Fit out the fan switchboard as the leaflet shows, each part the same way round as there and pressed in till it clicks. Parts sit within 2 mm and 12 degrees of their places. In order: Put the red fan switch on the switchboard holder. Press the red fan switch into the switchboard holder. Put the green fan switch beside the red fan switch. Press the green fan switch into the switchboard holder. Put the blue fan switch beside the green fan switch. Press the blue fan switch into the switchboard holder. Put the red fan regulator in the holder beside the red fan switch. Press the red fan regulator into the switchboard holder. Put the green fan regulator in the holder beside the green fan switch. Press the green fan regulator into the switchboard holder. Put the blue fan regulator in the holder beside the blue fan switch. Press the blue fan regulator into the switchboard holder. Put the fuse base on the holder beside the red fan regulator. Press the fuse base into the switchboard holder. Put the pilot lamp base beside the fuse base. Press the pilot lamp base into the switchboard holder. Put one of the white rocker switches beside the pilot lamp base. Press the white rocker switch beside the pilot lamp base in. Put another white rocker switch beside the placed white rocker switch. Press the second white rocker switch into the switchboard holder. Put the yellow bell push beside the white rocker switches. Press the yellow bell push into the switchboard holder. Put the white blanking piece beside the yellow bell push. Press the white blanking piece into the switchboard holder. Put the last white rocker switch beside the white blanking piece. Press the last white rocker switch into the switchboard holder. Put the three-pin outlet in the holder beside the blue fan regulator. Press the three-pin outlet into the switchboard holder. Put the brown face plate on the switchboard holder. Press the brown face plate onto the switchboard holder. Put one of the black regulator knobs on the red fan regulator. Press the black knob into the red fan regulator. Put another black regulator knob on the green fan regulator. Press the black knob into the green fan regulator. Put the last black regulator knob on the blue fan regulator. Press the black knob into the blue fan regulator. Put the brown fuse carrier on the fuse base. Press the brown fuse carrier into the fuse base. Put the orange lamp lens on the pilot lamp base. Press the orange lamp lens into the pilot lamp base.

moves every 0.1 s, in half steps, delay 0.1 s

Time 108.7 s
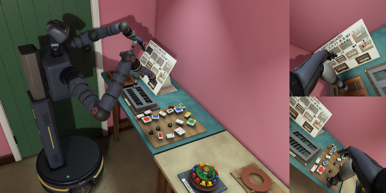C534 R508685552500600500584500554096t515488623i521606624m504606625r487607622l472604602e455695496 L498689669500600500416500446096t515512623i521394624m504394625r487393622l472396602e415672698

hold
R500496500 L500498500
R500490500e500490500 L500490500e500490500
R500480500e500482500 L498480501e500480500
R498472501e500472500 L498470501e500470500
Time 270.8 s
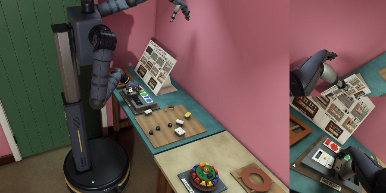C534 R491746618502600502591497541039t515520624i524574625m506574625r489543556l478542551e445701529 L564618638500600500408500460096t515512623i521394624m504394625r487393622l472396602e487601679

R500498500t500497500i500504500m500504500
R500496500t500495500i500504500m500505500r500498504l501498503
R500488500t500497500m500503500r500499503l500499502e510502498
R500480500r500498507l501498505e515502495
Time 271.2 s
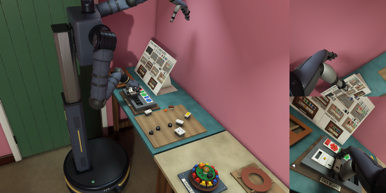C534 R491746618502600502591497541047t515516624i524578625m506578625r490543557l478541552e445701529 L564618638500600500408500460096t515512623i521394624m504394625r487393622l472396602e487601679

R499472498502500495500r500500504l500499503e507500492
R498470496502498490500r500500503e498496490
R497482497501498493500r500500502l500500502e497496493
Rr500500502e498498496
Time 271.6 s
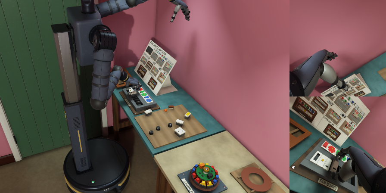C534 R491741617506600503591494542050t515514624i524579625m506580625r490541562l478540556e447701527 L564618638500600500408500460096t515512623i521394624m504394625r487393622l472396602e487601679

Rr500500502
Rr500500502l501500502
R500500500
Rr500499501
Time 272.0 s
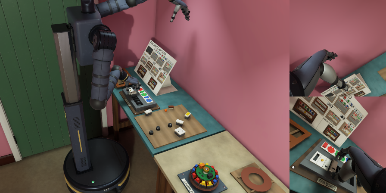C534 R491740617507600503591492542050t515514624i524579625m506580625r490541565l478539558e447700527 L564618638500600500408500460096t515512623i521394624m504394625r487393622l472396602e487601679

Rt500509500i500492500m500492500
Rt500512500i500488500m500488500
Rt500511500i500488500m500488500
Rt500510500i500490500m500490500
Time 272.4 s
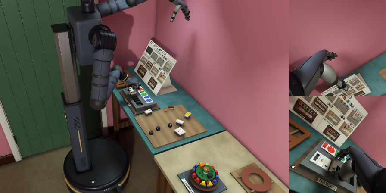C534 R491740617507600503591492542037t515521624i524572625m506573625r490540566l479539559e447700527 L564618638500600500408500460096t515512623i521394624m504394625r487393622l472396602e487601679

Rt500502500i500495500m500495500
Rt500503500i500497500m500496500
R500500500t500502499i500498499
Rt501515496i499492498m500493498r500500498l500500499
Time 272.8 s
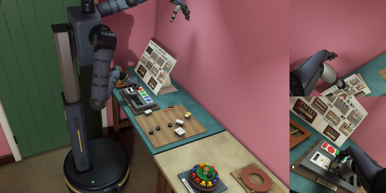C534 R491740617507600503591492542020t515528624i524563625m506564625r490540566l479539559e447700527 L564618638500600500408500460096t515512623i521394624m504394625r487393622l472396602e487601679

Rt500503500i500499500m500499500r501500500l500499500
Rt501512496i499494498m500494497r500500499l500500499
Rt499494502i500504501m500503501r500500501l500500501
hold
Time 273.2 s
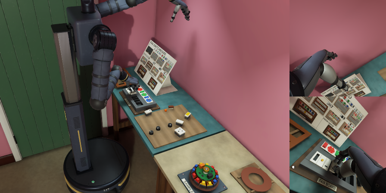C534 R491740617507600503591492542008t516537623i523559624m506559624r490540565l479539559e447700527 L564618638500600500408500460096t515512623i521394624m504394625r487393622l472396602e487601679

hold
R500502500
hold
R500502500
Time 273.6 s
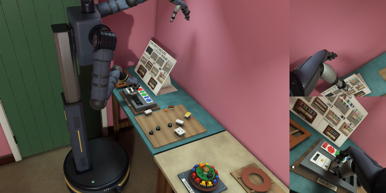C534 R491740617507600503591492542016t515531624i523562625m506562625r490540566l478539560e447700527 L564618638500600500408500460096t515512623i521394624m504394625r487393622l472396602e487601679

R500502500
R500504500
R500510500
R499520498
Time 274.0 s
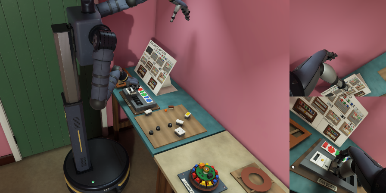C534 R491741617507600503591492542016t515531624i523562625m506562625r490540566l478539560e447700527 L564618638500600500408500460096t515512623i521394624m504394625r487393622l472396602e487601679

R499526498
R499526498
R499526498i501501501
R501532497t501501500m500501501
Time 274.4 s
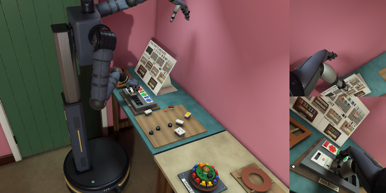C534 R491743618507600504590492542016t514531624i523562625m506561625r490540566l478539560e447700526 L564618637500600500408500460096t515512623i521394624m504394625r487393622l472396602e487601679

R501528497m500501501
Rt501502500
R497526497496500502500i501504501m500503501
hold
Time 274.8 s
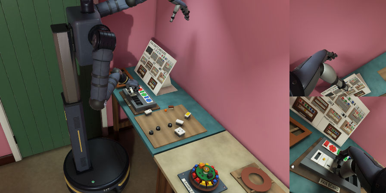C534 R491744618508600505591491541016t515530624i523560625m506561625r490540566l478539560e447700526 L564618637500600500408500460096t515512623i521394624m504394625r487393622l472396602e487601679

Rt501502500i501504502m500503502
R499516498t501493500i501514501m500513501
R499500498t502482500i502525501m500524501
R500482500t501477499i502529500m500528500e504502500
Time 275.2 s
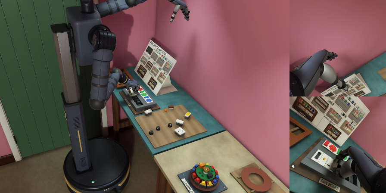C534 R491744617508600504591491541021t515529624i524564625m506566625r490540566l478539560e446700526 L564618637500600500408500460096t515512623i521394624m504394625r487393622l472396602e487601679

R503466501t500484499i500516499m500516499
R519460489500498500500t499496500i499500500m500500499
R550464470500492500500i499494500m500494500
R580472455499486503500m500494501
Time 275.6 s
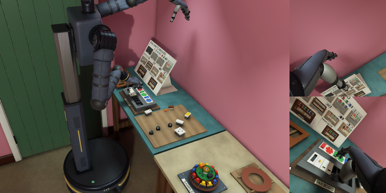C534 R494738616507600503590492543060t515510624i524585625m506585625r490540566l478539560e448700526 L564618638500600500408500460096t515512623i521394624m504394625r487393622l472396602e487601679

R599482446499484503500t500502500
R606490443499484503500t500501500e593472438
R605496441499484503500e594464437
R603498442499484503500e587456440
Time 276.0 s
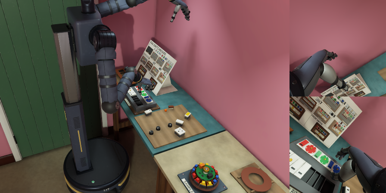C534 R516734604505600503584494553054t515512624i524582625m506581626r490540566l478539560e465697515 L564618638500600500408500460096t515512623i521394624m504394625r487393622l472396602e487601679

R603500442499484503500
R603498442499486503500
R603500442499486503500
R606500443498484501500
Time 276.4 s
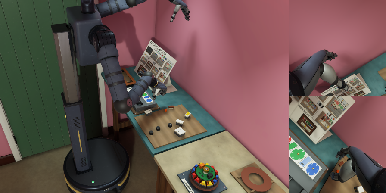C534 R538734591503600502578496563054t515512624i524582625m506581626r490540566l478539560e482686503 L564618637500600500408500460096t515512623i521394624m504394625r487393622l472396602e487601679

R606500443498484501500
R603502442499484503500
R601506443499484503500
R600516444499484503500
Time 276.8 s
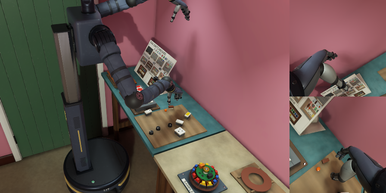C534 R561735579501600501569499572054t515512624i524582625m506581626r490540566l478539560e496674497 L564618638500600500408500460096t515512623i521394624m504394625r487393622l472396602e487601679

R599532446498484501500
R585536455500488500500
R559532466500490500500
R533522481
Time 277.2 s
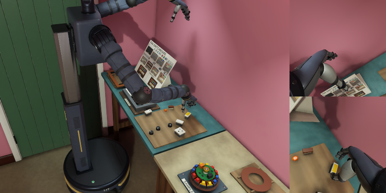C534 R581741568500600501562500579054t515512624i524582625m506581626r490540566l478539560e506670501 L564618638500600500408500460096t515512623i521394624m504394625r487393622l472396602e487601679

R512510492
hold
hold
hold
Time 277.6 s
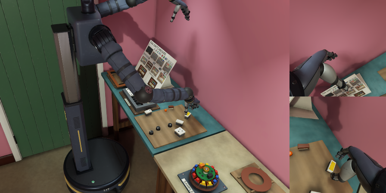C534 R584743566500600500560500580054t515512624i524582625m506581626r490540566l478539560e508671504 L564618638500600500408500460096t515512623i521394624m504394625r487393622l472396602e487601679

hold
hold
R498502501
hold
hold
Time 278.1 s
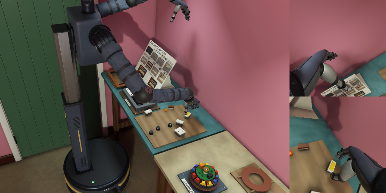C534 R584743566500600500560500580054t515512624i524582625m506581626r490540566l478539560e508671504 L564618638500600500408500460096t515512623i521394624m504394625r487393622l472396602e487601679

hold
R498526501500498500500
R498548501
R498546501499500503500
R501528502
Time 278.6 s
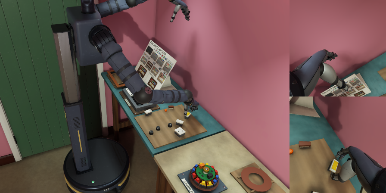C534 R583749566500600500560500580054t515512624i524582625m506581626r490540566l478539560e508673507 L564618637500600500408500460096t515512623i521394624m504394625r487393622l472396602e487601679

R499514503
hold
R499500498
hold
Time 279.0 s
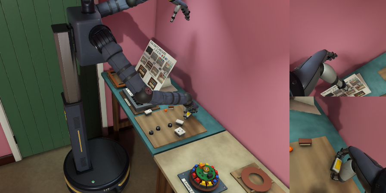C534 R583753567499600500560501580054t515512624i524582625m506581626r490540566l478539560e508675509 L564618638500600500408500460096t515512623i521394624m504394625r487393622l472396602e487601679

Rt500504500i500496500m500495500
Rt500511500i500489500m500489500
Rt500510499i499495500m500495499r500500499l501500499
Rt500501500m500497500r500500501l501500500
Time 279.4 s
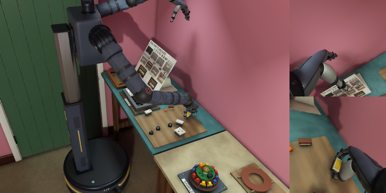C534 R583753567499600500560501580041t515518624i524575625m506574626r490540566l478539560e508675509 L564618638500600500408500460096t515512623i521394624m504394625r487393622l472396602e487601679

Rt500506499i499496500m500495499r500499500
Rt502522495i499487498m500486496r500500498l500500498
Rt504538486i498480495m499480492r500500497
Rt504541484i498480494m499479492r500500497l501500497
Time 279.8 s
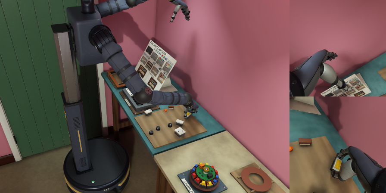C534 R583753567499600500560501580037t515521624i523573625m506572625r490540565l479539558e508675509 L564618638500600500408500460096t515512623i521394624m504394625r487393622l472396602e487601679

R500496500t504541484i498479494m499478492r500500497l501501497
R500484500t503539485r500500497
R500468500t503536487i499481495m500480493r500500497l500500498
R500452500t502531490i499484496m500483494r500500497l500500498
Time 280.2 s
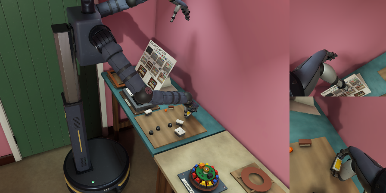C534 R583751567499600500560501580036t516522624i523572625m506572625r490540561l479540555e508674509 L564618638500600500408500460096t515512623i521394624m504394625r487393622l472396602e487601679

R493442503t501525493i499487497m500486496l500500498
R466444518500506496500t501520495i499490498m499488497r500501497l500501498
R435456532499510494500t500517496i499491498m499490497l500501498
R412470544499512494500t500515497i500492499m499491497
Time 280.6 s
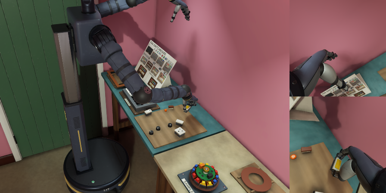C534 R579739569501600499562500578037t515521624i523573625m507572626r490540558l479540552e507670502 L565618638500600500408500460096t515512623i521394624m504394625r487393622l472396602e487601679

R402478551499514494500t500514497i500493499r500501499l500501499
R397488554500516491500t501520495i499491498m500489496
R399496553500516491500t502524494i499489498m500487496r499502499
R399500553498516492500t502526493i499487497m499486495
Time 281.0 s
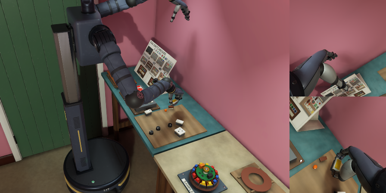C534 R558735580508600499570496571037t515520624i524572625m506572625r490541556l478542551e497673496 L564618638500600500408500460096t515512623i521394624m504394625r487393622l472396602e487601679

R399500553497516493500t502528492m499485495
R399500553498516490500
R399500553498516490500i498487497m500486495
R399500553496516491500t502527493
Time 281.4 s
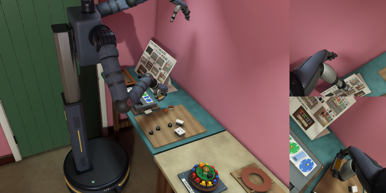C534 R536735591514599496578491562036t515521624i524572625m506572625r490542556l478542551e482685501 L564618638500600500408500460096t515512623i521394624m504394625r487393622l472396602e487601679

R399502553496514491500t502526493i498488497
R399504553496514491500t502525494m499487496
R400506555497516493500t502523494i499489497
R400510555497516493500m499488496e420526565
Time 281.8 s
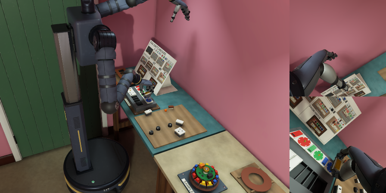C534 R514735602519598492584488553037t515521624i523572625m506572625r490542556l478542551e464696513 L564618638500600500408500460096t515512623i521394624m504394625r487393622l472396602e487601679

R404516550494514492500t502522495e429516561
R425516538495510494500t502524494m500487496
R449516528498508495500t502526493i499487498m500486496
R475522513499504498500t502527492i499487497
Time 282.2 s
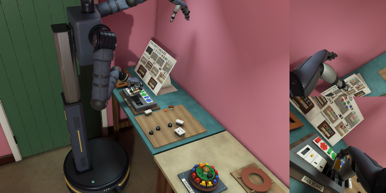C534 R496738612523596487588485545037t515521624i523572625m506572625r490542556l478542551e448700526 L564618638500600500408500460096t515512623i521394624m504394625r487393622l472396602e487601679

R493526503
R501518497t502526493i499488497
Rt502524494m499487496
R500500500t502523494i499489497
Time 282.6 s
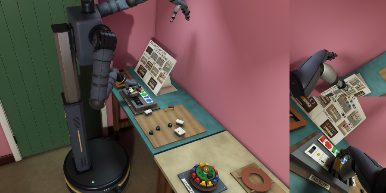C534 R494743612524596487588484544037t515521624i524572625m507572626r490542556l478542551e446700528 L564618637500600500408500460096t515512623i521394624m504394625r487393622l472396602e487601679

Rt502522495i499489498m499488496
Rt502521495i499490498
Rm500489496
R500504500
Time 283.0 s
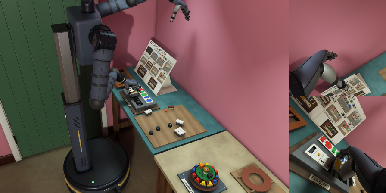C534 R494742613524596487588484544037t516521624i523572625m506572626r490542556l478542551e446700528 L564618638500600500408500460096t515512623i521394624m504394625r487393622l472396602e487601679

R502512499t501522494m500488496
R500514500t501524494i499488497
R496508502m499487496
R493502503t501525493
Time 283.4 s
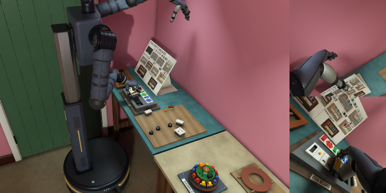C534 R494745613524596487588484544037t516521624i523572625m506572625r490542556l478542551e446700528 L564618638500600500408500460096t515512623i521394624m504394625r487393622l472396602e487601679

R491500504i499488497
R494502501504500505500
R501506497512502517500
R506510495516502526500
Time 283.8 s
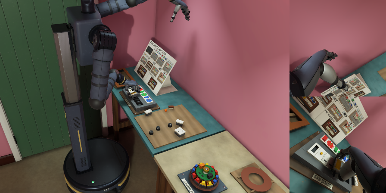C534 R493745613521597489589486544036t514521624i523572625m506572625r490542556l478542551e445700528 L564618638500600500408500460096t515512623i521394624m504394625r487393622l472396602e487601679

R510512493517502527500t504526493i499487497m500486495
R508508494514502522500m500485495
R505504496510500513500
R504504498505500506500m500486495
